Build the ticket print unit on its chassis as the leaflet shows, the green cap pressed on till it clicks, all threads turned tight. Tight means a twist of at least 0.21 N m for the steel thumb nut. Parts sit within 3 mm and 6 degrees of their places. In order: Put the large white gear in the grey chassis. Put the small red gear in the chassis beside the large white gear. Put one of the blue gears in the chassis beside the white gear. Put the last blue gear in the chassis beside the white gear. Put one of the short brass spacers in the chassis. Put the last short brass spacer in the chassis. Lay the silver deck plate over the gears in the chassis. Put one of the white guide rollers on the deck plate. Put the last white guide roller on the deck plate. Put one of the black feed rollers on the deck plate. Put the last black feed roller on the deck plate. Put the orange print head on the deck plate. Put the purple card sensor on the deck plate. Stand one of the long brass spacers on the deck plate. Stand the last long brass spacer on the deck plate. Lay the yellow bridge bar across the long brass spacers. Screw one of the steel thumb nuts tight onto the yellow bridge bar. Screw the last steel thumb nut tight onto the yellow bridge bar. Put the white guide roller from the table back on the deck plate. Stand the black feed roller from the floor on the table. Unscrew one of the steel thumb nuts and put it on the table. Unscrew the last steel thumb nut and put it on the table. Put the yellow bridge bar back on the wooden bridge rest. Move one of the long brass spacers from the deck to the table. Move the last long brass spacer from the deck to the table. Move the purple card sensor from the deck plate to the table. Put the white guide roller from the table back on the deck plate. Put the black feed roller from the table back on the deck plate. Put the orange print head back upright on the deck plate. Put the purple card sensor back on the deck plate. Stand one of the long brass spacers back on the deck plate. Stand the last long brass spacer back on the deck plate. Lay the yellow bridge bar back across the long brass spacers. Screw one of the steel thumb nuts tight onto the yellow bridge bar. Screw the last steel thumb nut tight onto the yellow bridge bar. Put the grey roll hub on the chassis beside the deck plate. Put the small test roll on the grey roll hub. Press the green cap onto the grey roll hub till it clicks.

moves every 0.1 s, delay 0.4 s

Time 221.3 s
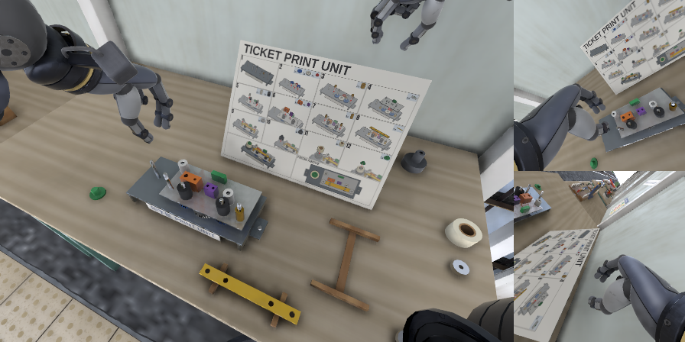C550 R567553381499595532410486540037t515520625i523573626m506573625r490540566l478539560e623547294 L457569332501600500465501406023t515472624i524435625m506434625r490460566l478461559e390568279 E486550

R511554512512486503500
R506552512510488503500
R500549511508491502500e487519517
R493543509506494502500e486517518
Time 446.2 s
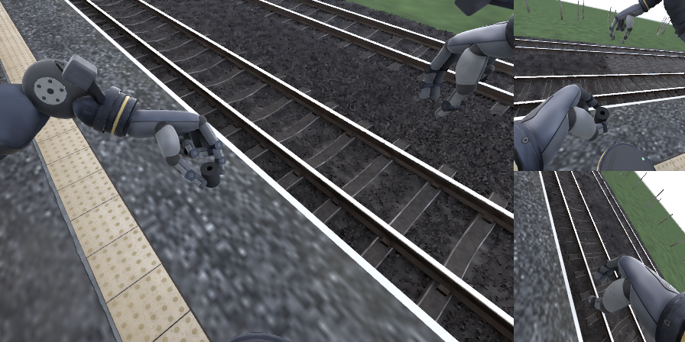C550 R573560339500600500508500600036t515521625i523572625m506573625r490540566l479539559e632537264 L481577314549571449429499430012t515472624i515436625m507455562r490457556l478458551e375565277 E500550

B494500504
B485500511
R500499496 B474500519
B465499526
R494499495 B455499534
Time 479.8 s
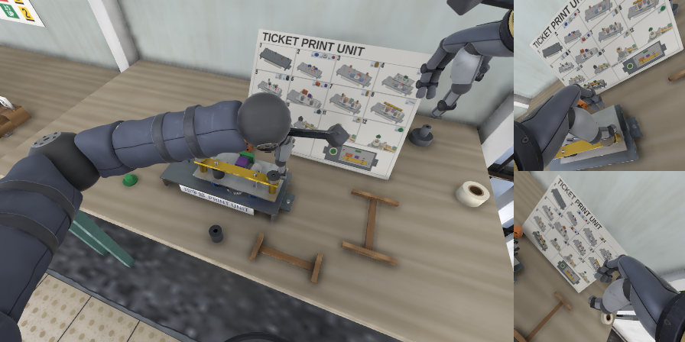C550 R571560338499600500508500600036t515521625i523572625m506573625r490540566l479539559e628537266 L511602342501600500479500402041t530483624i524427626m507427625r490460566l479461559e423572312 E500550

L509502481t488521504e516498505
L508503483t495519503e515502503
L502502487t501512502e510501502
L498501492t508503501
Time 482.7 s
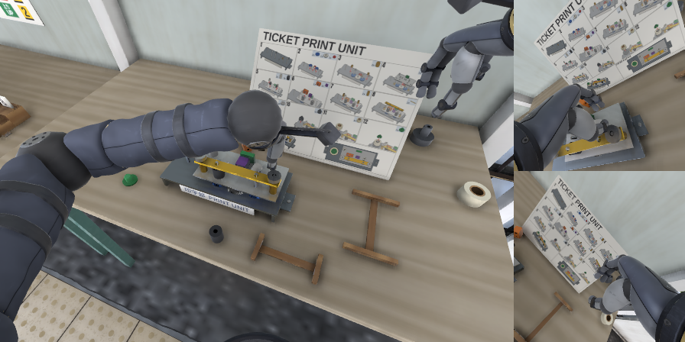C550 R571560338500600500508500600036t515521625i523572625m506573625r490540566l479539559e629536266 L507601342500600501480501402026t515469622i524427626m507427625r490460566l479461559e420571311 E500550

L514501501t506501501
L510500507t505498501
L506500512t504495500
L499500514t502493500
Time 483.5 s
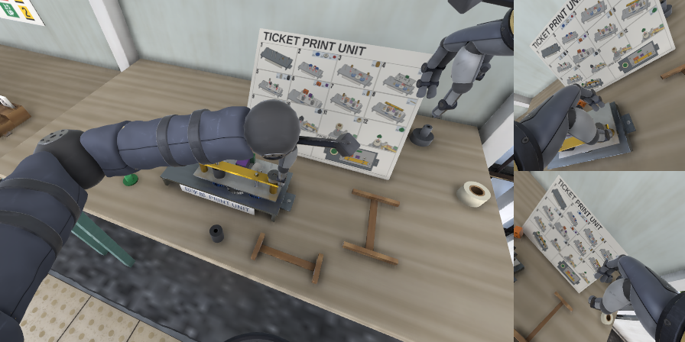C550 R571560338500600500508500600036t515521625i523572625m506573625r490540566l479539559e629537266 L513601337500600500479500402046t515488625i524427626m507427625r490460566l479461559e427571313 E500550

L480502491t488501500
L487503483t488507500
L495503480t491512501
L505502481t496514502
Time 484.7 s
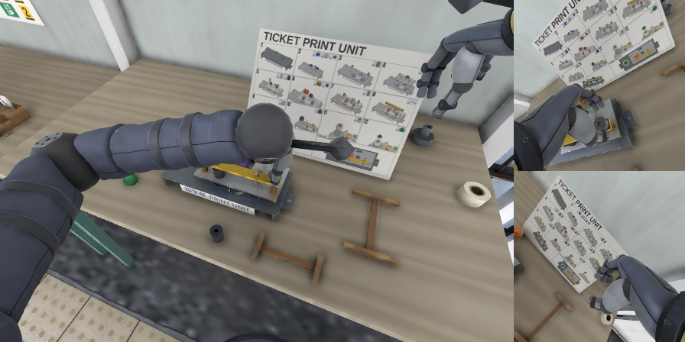C550 R571560338500600500508500600036t515521625i523572625m506573625r490540566l479539559e629537266 L512601336500600500479500402045t511487624i524427626m507427625r490460566l479461559e425571313 E500550

L482501507t494492499
L483502509t491494499
L486502510t489500500
L485502502t492503500
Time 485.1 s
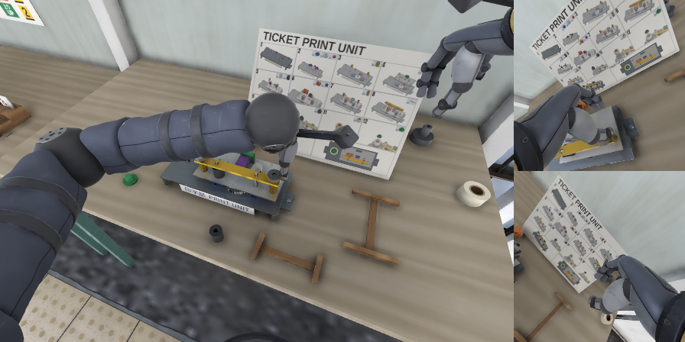C550 R571559338500600500508500600036t515521625i523572625m506573625r490540566l479539559e628536266 L513601341500600500479500402043t522485625i524427626m507427625r490460566l479461559e426570313 E500550

L483501491t498503500
L485501482t500503500
L490500478
L498500477t501501500
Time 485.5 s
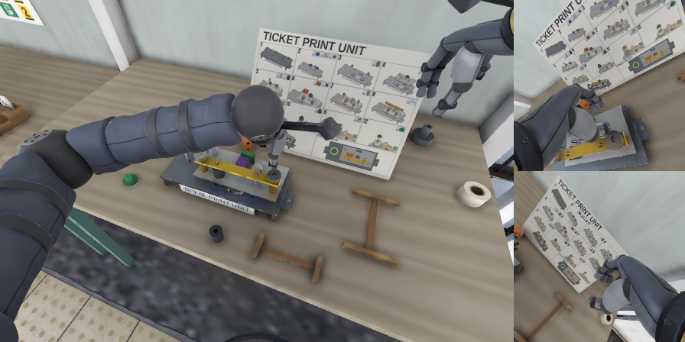C550 R571559338500600500508500600036t515521625i523572625m506573625r490540566l479539559e629536266 L508601346500600500480500402033t516475624i524427626m507427625r490460566l479461559e422570312 E500550

L506501478
L513501482e522497507
L516501487500504500500
L510501493500520500500
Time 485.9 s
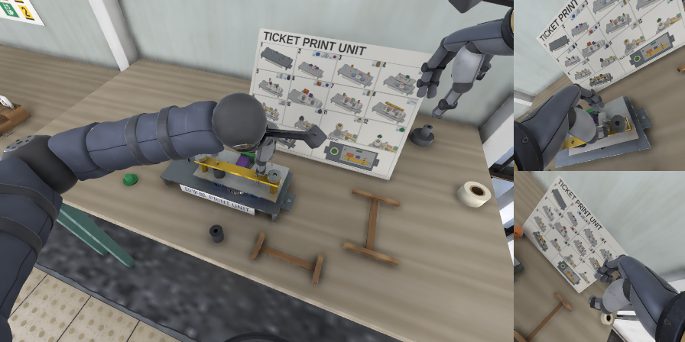C550 R571559338500600500508500600036t515521625i523572625m506573625r490540566l479539559e629537266 L503601340500600501479501402037t514479624i524427626m507427625r490460566l479461559e416571310 E500550

L502501497499538500500
L497500500500547500500
L496500500500549499500
L497500500500549499500
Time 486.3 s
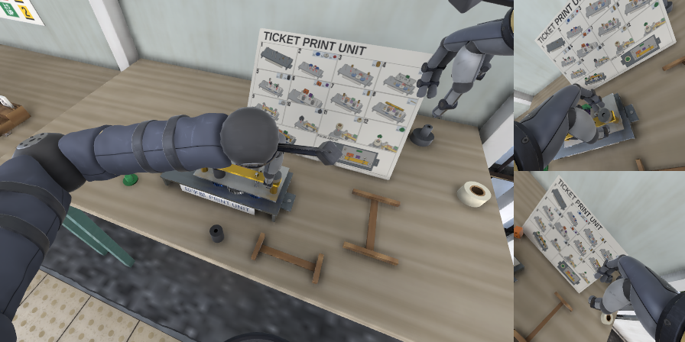C550 R571559338500600500508500600036t515521625i523572625m506573625r490540566l479539559e629537266 L508601333500600501477501403037t515479624i524427626m507427625r490460566l479461559e420571311 E500550

L499500500500548499500
L500500501500548499500
L499499500500549499500
L498500500500549499500
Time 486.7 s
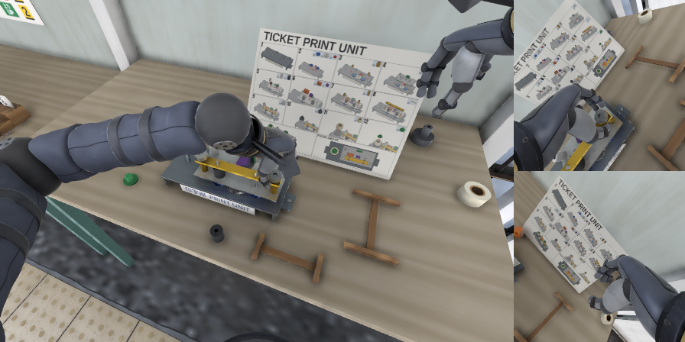C550 R571559338500600500508500600036t515521625i523572625m506573625r490540566l479539559e629536266 L509601332499600500425499434037t515479624i524427626m507427625r490460566l479461559e410571308 E500550

L499500500500549499500
L499501499500549499500
L500500498500545500500
L499500498500528500500
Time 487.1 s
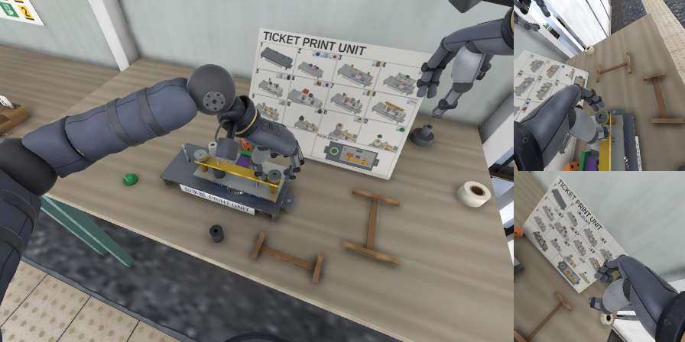C550 R571559338500600500508500600036t515521625i523572625m506573625r490540566l479539559e629536266 L509601333499600500400499490037t515479624i524427626m507427625r490460566l479461559e410570308 E500550

L499500498500511500500
hold
hold
L498501499
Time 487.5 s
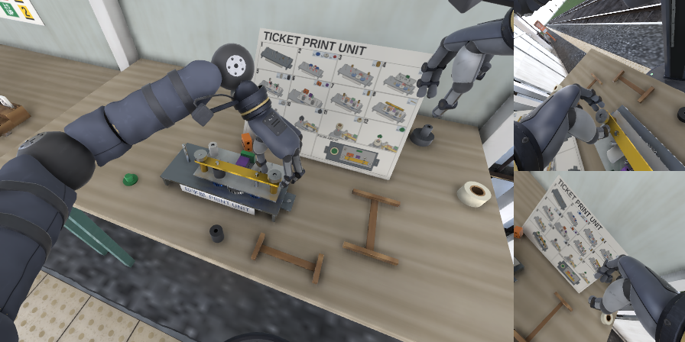C550 R571559338500600500508500600036t515521625i523572625m506573625r490540566l479539559e629536266 L508601333500600499419501558037t515479624i524427626m507427625r490460566l479461559e423570312 E500550

hold
L499501494
L499501484
L501501479e503500500
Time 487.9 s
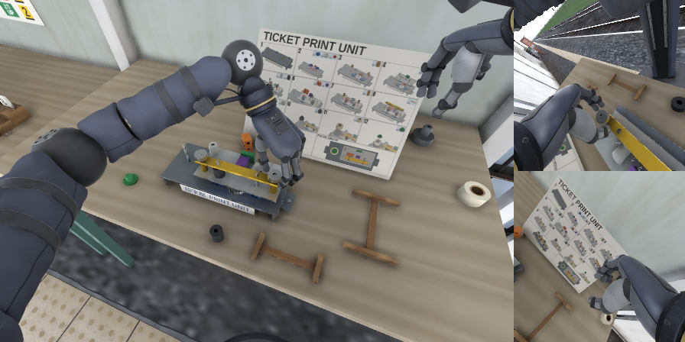C550 R571559338500600500508500600036t515521625i523572625m506573625r490540566l479539559e629536266 L509601333500600499430501571037t515479624i524427626m507427625r490460566l479461559e426570313 E500550

L504500480
L510500485
L515500491t499493500
L517500498t497492500
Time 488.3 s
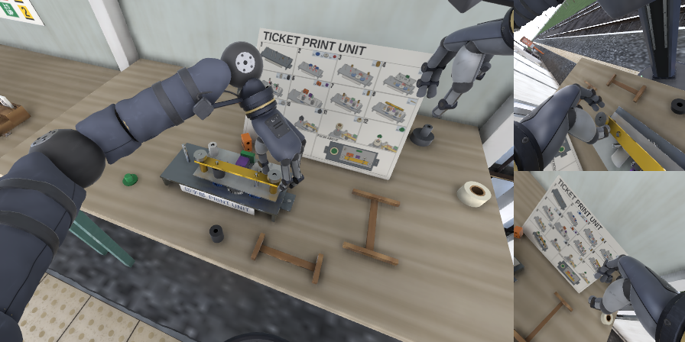C550 R571559338500600500508500600036t515521625i523572625m506573625r490540566l479539559e629536266 L508601330500600499430500571038t515480624i524427626m507427625r490460566l479461559e424571312 E500550

L516501506t494492500
L512501512t490491499
L507501517t487493499
L499501519t486502500
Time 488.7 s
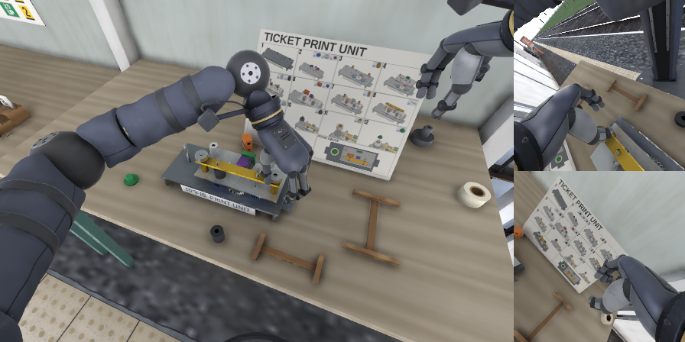C550 R571560338500600500508500600036t515521625i523572625m506573625r490540566l479539559e629537266 L512601325500600499429500571041t520484625i524427626m507427625r490460566l479461559e426571313 E500550

L489503516t485509501
L482503509t488512501
L479502500t494514502
L482500497t500510501
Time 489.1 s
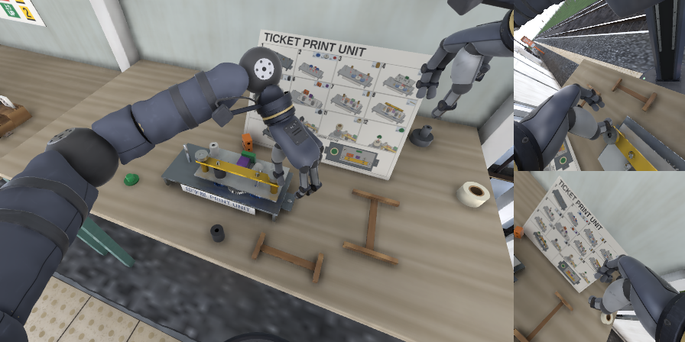C550 R571560339500600500508500600036t515521625i523572625m506573625r490540566l479539559e629537267 L517601328500600499429501571025t522467623i524427626m507427625r490460566l479461559e431570315 E500550

L487500501t504506501
L493500504t507501501
Lt507498500
L498501500
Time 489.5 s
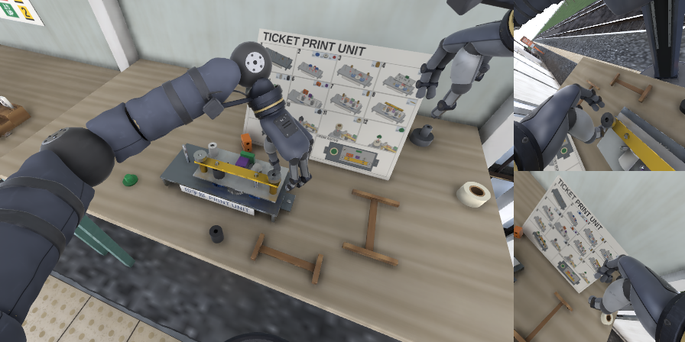C550 R571560338500600500508500600036t515521625i523572625m506573625r490540566l479539559e628537266 L512601332500600499429500571033t506475623i524427626m507427625r490460566l479461559e428570313 E500550

Lt503498500
hold
Lt501499500
Lt500496500i500505500m500504500
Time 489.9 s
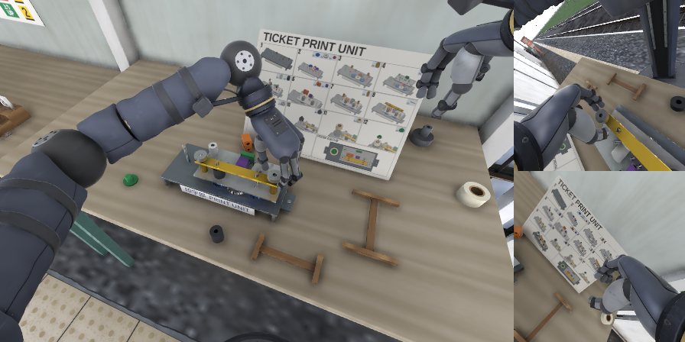C550 R571560338500600500508500600036t515521625i523572625m506573625r490540566l479539559e629537266 L508601333500600499430500571040t511482625i524427626m507427625r490460566l479461559e426571313 E500550

Lt500495500i500506500m500505500
L499500498t500495500i500506500m500505500
Lt500496500i500506500m500505500
Lt500496500i500501500m500503500
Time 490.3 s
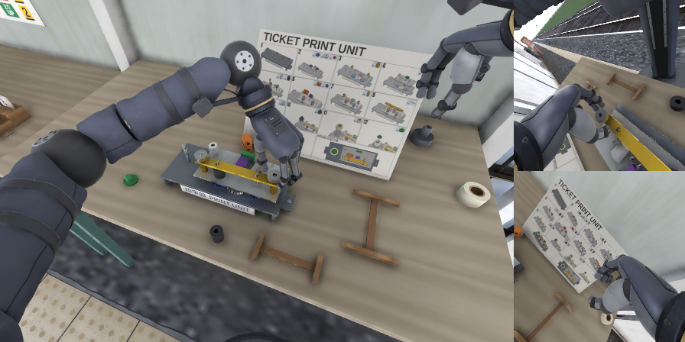C550 R571560338500600500508500600036t515521625i523572625m506573625r490540566l479539559e629537266 L508601333500600499430500571037t515480624i524428626m507427625r490460566l479461559e426571313 E500550

Lt500496500m500500499
Lt500498499i499504499m500502499
Lt501492498i499508498m499506498r500500499l500500499
Lt501486496i498511497m499510497r500500497l501500497
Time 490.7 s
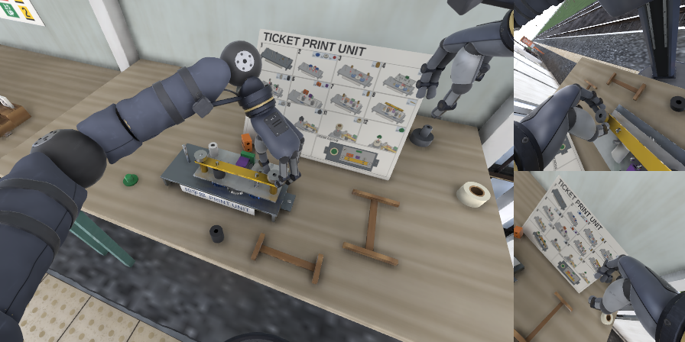C550 R571560338500600500508500600036t515521625i523572625m506573625r490540566l479539559e629537266 L508601333500600499430500571026t515474624i524434626m507433626r490460566l479461559e425571313 E500550

L498500498t501484496i498511497
Lt501484495r500500497l501499497
Lr500500497l501500498
Ll500500498
Li499511497r500500497l500500498
hold
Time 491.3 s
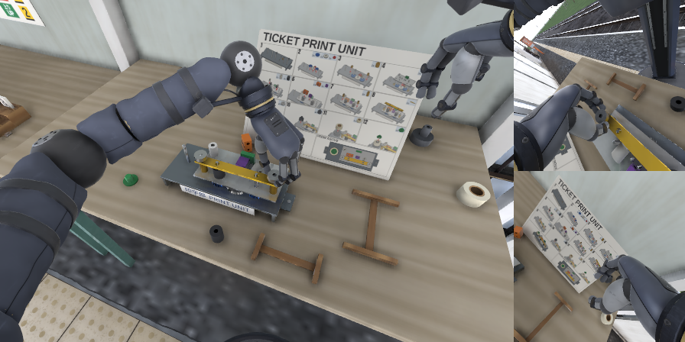C550 R571560338500600500508500600036t515521625i523572625m506573625r490540566l479539559e629537266 L508601333500600499430500571022t515472624i524436626m506435625r490460563l479461557e425571313 E500550

L498500498501489500500m500508497r500499497l500499498e499496501
L498500498501470500500
L497500499500457500500
L497500499500452499500i498509497r499499499l500499499
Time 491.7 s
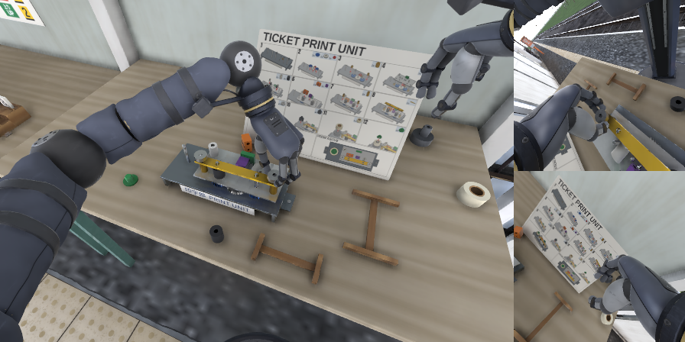C550 R571560338500600500508500600036t515521625i523572625m506573625r490540566l479539559e629537266 L508601333500600499430500571022t515472624i524435626m506434625r491460560l479460554e425571313 E500550

L497500499500451499500
L498500499500451500500
L498500498500451500500t504485496i497510497m500509497r500499499l500499499
L498500498501451500500
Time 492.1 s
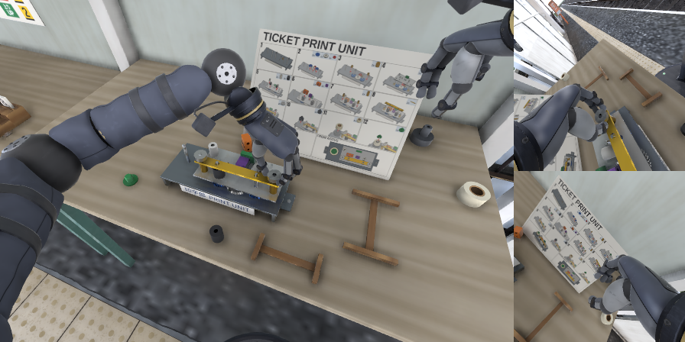C550 R571560338500600500508500600036t515521625i523572625m506573625r490540566l479539559e629537266 L508601333499600499406500533021t513471624i525436626m506434625r491459557l479459552e416571310 E500550

L498500498501451500500
L498500498500451500500
L498500498500451500500
L499500498501451501500
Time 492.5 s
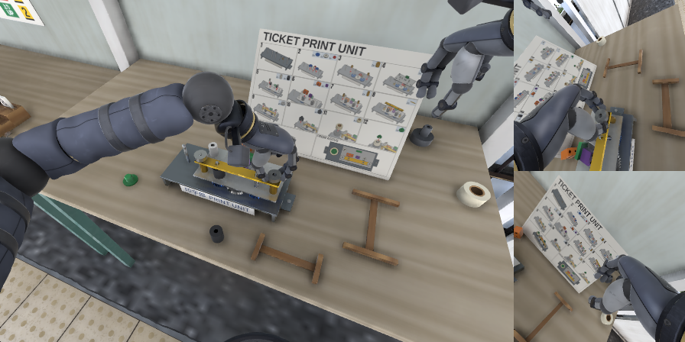C550 R571560338500600500508500600036t515521625i523572625m506573625r490540566l479539559e629537266 L508601332500600499407500463022t514471624i524435626m506434625r490458556l478458551e406569307 E500550

L499499498501461501500e540498513
L498498498501480500500t500485496i498512496r500499500
hold
hold
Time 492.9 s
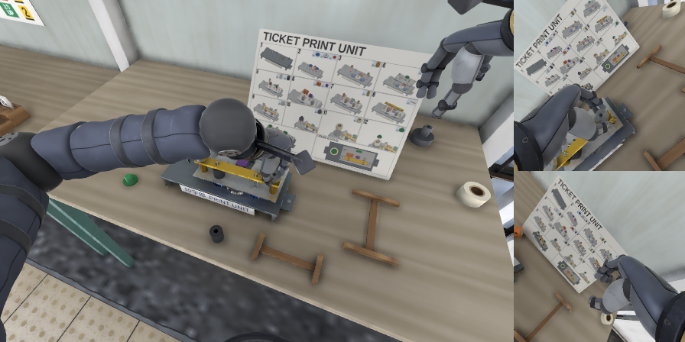C550 R571560338500600500508500600036t515521625i523572625m506573625r490540566l479539559e629537266 L508601332501600499454500411022t516471624i524435626m506434625r490458556l478458551e412569309 E500550

hold
L498500498
hold
L498497498
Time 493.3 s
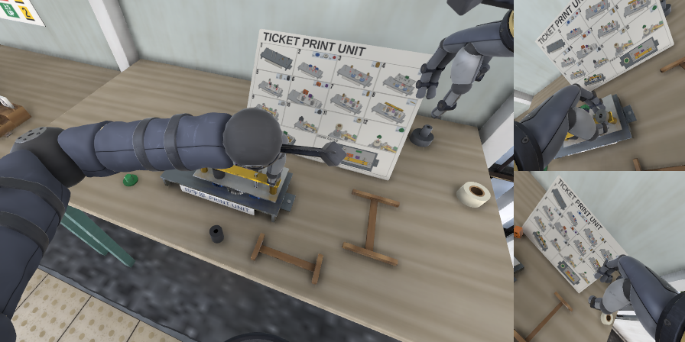C550 R571560338500600500508500600036t515521625i523572625m506573625r490540566l479539559e628537266 L508601332501600501479501402022t516472624i524435625m506435625r490457556l478458551e420569312 E500550

L498490498
L501485499
L505483500
L516492505500501500500t500484495i499510497m500507497
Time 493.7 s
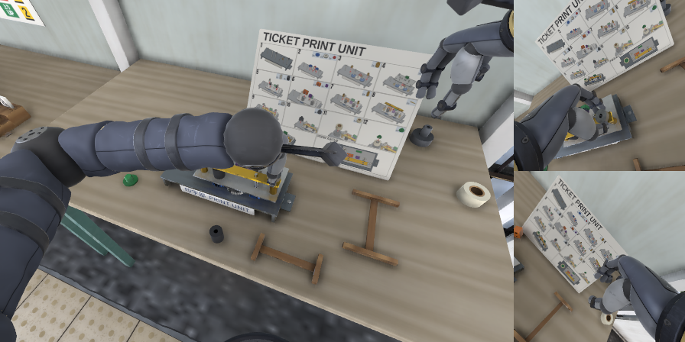C550 R571560338500600500508500600036t515521625i523572625m506573625r490540566l479539559e629537266 L508600332501600501479501402022t515472624i524435625m506435625r490457556l478458551e420569312 E500550

L531508510500502500500
L540522513500503500500
L542529513500504500500e543509502
L540533512500504500500e541509500
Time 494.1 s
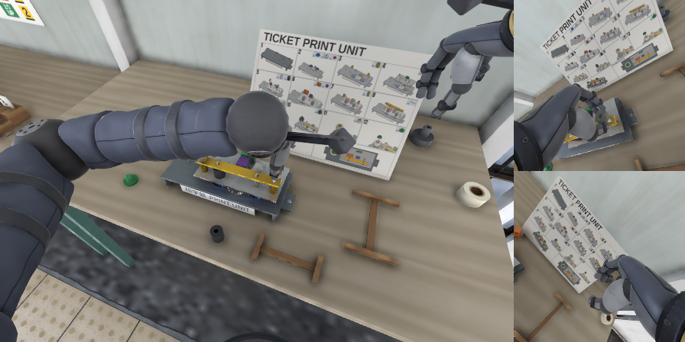C550 R571560338500600500508500600036t515521625i523572625m506573625r490540566l479539559e629537266 L510594333501600501479501402022t514472624i524436625m506435625r490457556l478458551e423566313 E500550

L537535511501504500500t503484496i498509498e539513497
L531535510501503499500e535508497
L524534507e529501498
L515530505e522503497
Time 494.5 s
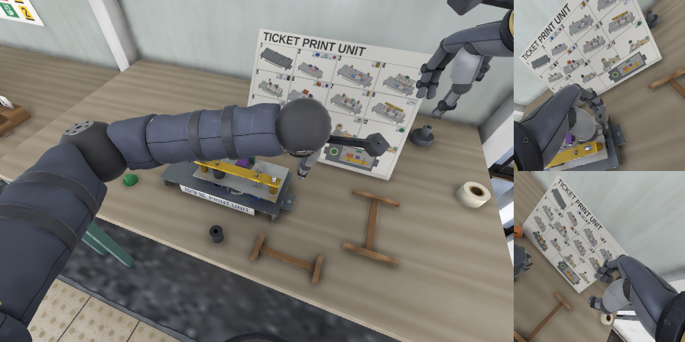C550 R571560338500600500508500600036t515521625i523572625m506573625r490540566l479539559e628537266 L527604339500600500474500403022t513472624i524437625m506435625r490457556l478458551e436568315 E500550

L507525502e516508496
L501517499
L499507499
Lt503483495m500507498
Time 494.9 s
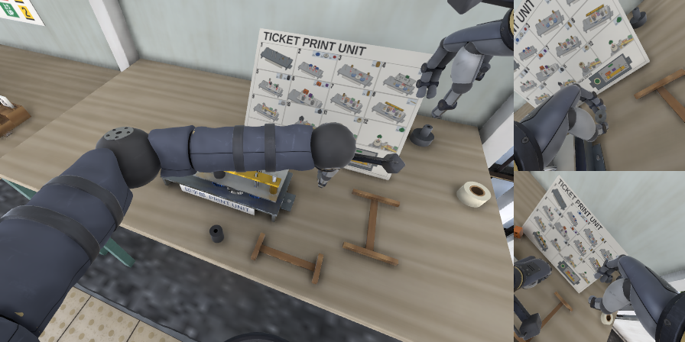C550 R571560338500600500508500600036t515521625i523572625m506573625r490540566l479539559e628536266 L539618343500600500471500404022t513472624i524436626m506435625r490457556l478458551e448571314 E500550

L499500499500501500500
hold
hold
L498504498501500499500
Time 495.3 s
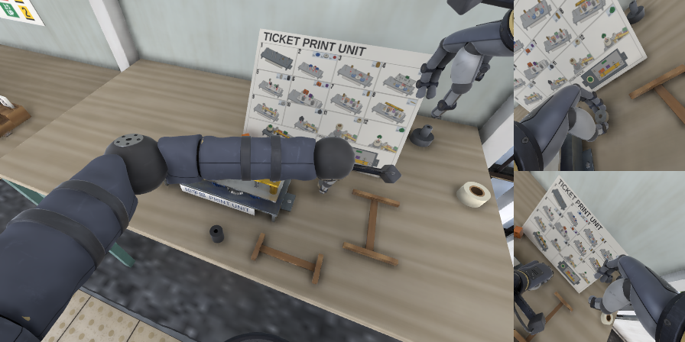C550 R571560338500600500508500600036t515521625i523572625m506573625r490540566l479539559e629537266 L541624344500600500471500404022t513472624i524436626m506435625r490457556l478458551e450573313 E500550

L498507498
L498509498
L499507499
L499504499t504484495
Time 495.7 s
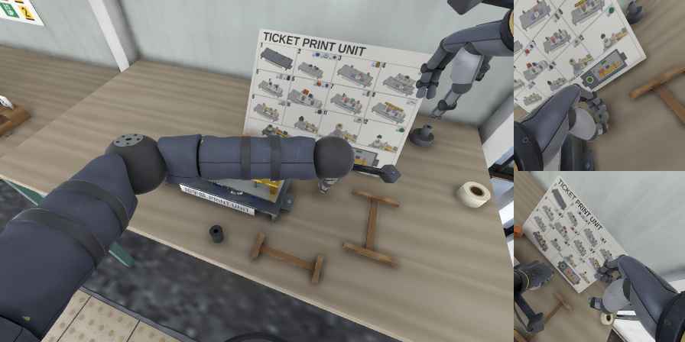C550 R571560338500600500508500600036t515521625i523572625m506573625r490540566l479539559e629537266 L541624344500600500470500405022t514472624i524436626m506435625r490457556l478458551e450573313 E500550

hold
hold
Lt501492498i499505498m500504498
Lt499500500i500501500m500499500
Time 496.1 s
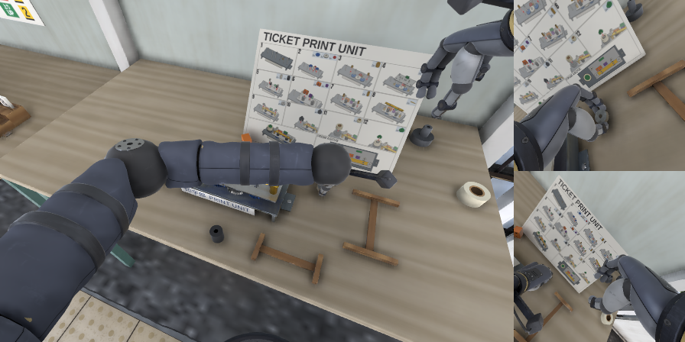C550 R571560338500600500508500600036t515521625i523572625m506573625r490540566l479539559e629537266 L541627344501600501470501405022t514472624i524436626m506435625r490457556l478458551e449575313 E500550

Lt499501500i500499500m500498500
Lt499502500i500497500m500497500
Lt500503500i500496500m500496500
Lt500506500i500492500m500494500r500501502l500501501
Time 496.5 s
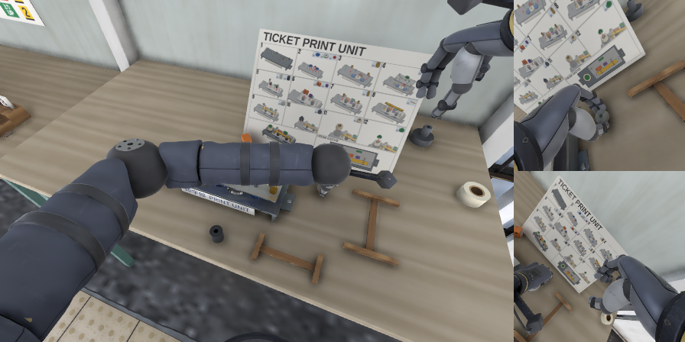C550 R571560338500600500508500600036t515521625i523572625m506573625r490540566l479539559e629537266 L541627344501600501470501405022t515472624i524436626m506435625r490457556l478458551e449575313 E500550

Lt501504500i499494500m500496500r500500504l501502505
Lr500502506l500501503
Lr500501503l501502505
Lr500500502l500501504
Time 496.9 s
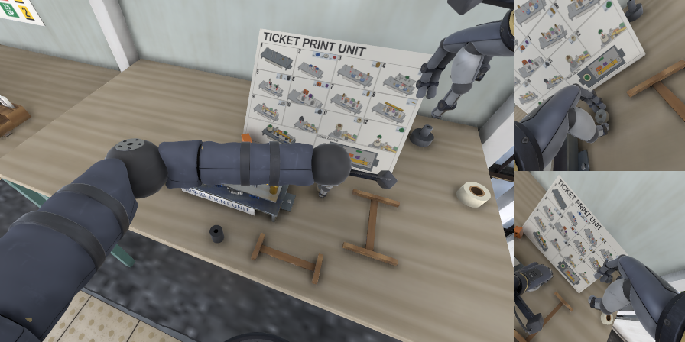C550 R571560338500600500508500600036t515521625i523572625m506573625r490540566l479539559e629537266 L541627344501600501470501405030t514476624i525432626m506431625r490457556l478458551e449575313 E500550

Lr500500502
Ll500500502
Lr500500502
Lr500500502l501500501
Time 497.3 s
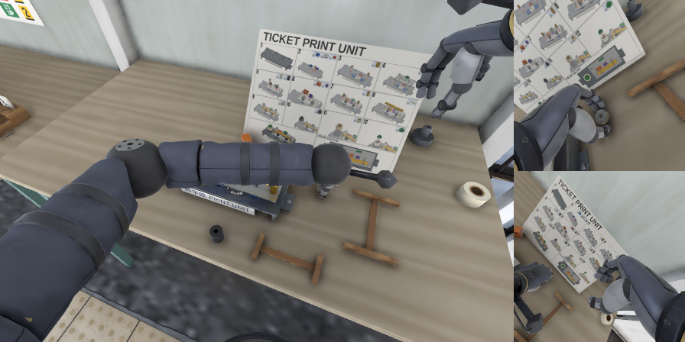C550 R571560338500600500508500600036t515521625i523572625m506573625r490540566l479539559e629537266 L541627344501600501470501405037t515479624i524427626m506428625r490459561l478460555e449575313 E500550

hold
Lr500501501
Lr500501501
L498495498t500501500m500499500
L498486498
L495473499501502500500
L490461500501505500500e495478506
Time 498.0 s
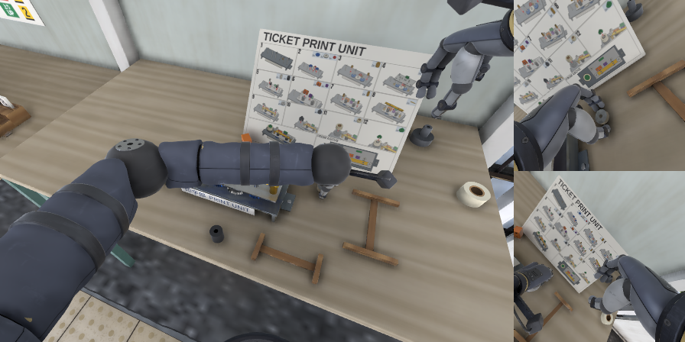C550 R571560338500600500508500600036t515521625i523572625m506573625r490540566l479539559e629537266 L541627344501600501470501405037t515479624i524427626m506428625r490459565l479461559e449575313 E500550

L483459500500510500500e486475507
L478466500499515500500
L475475500499518500500
L475482501500519500500
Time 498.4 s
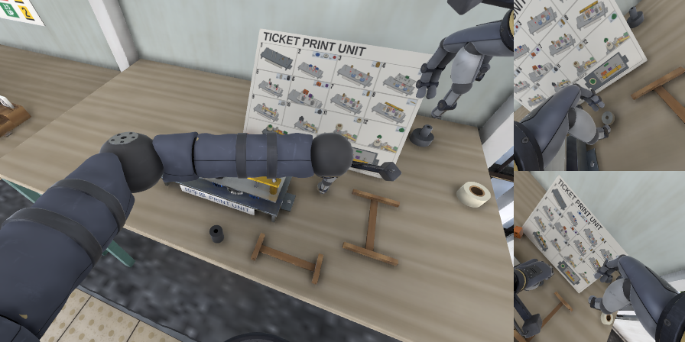C550 R571560338500600500508500600036t515521625i523572625m506573625r490540566l479539559e629537266 L540621344501600501469502405038t515480624i524427626m506427625r490460566l479461559e448573313 E500550

L475487501500519500500
L474490501500519500500
L473491500500519500500
L473492500500519500500
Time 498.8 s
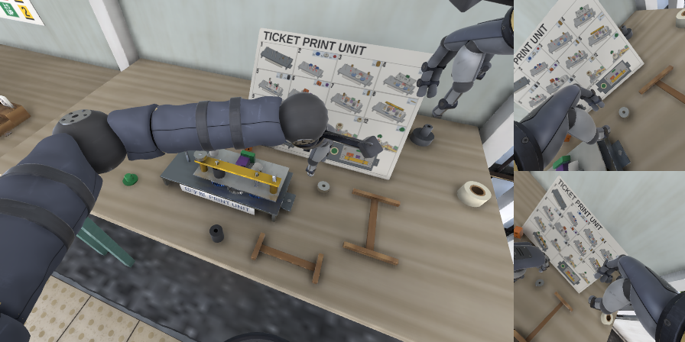C550 R571559338500600500508500600036t515521625i523572625m506573625r490540566l479539559e629536266 L531604344501600501448501415038t515480624i524427626m506427625r490460566l479461559e436564316 E500550

L472493501499519500500
L472493501499519500500
L473493501500519500500
L473493501500519500500
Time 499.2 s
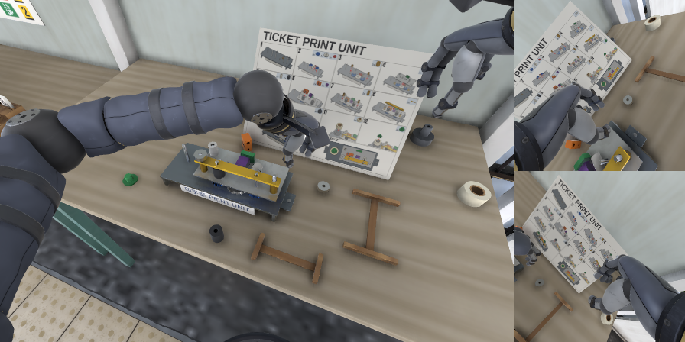C550 R571559338500600500508500600036t515521625i523572625m506573625r490540566l479539559e629536266 L520600345501600501426501433038t515480624i524427626m506427625r490460566l479461559e422562314 E500550

L472494501500519500500e490497496
L472494501500519500500
L473493501500519500500
L473493500500519501500
